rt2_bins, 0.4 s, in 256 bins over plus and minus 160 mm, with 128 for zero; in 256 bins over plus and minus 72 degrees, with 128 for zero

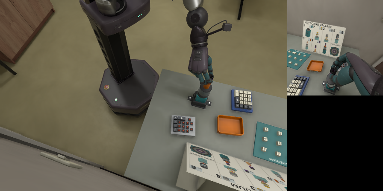R 616 104 228, 42 26 -87, 50 -86 -1, 17, tips 16 29 125, 24 61 126, 6 61 125, -10 43 55, -22 42 51. Base. Camera 803 -312 891, -39 21 -89, 60 80 -7

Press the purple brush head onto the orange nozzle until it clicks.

0 128 128 123 128 128 128 251 130 141 121 127 121 125 128 123 125 128 128 128 128 128 129 128 128 128
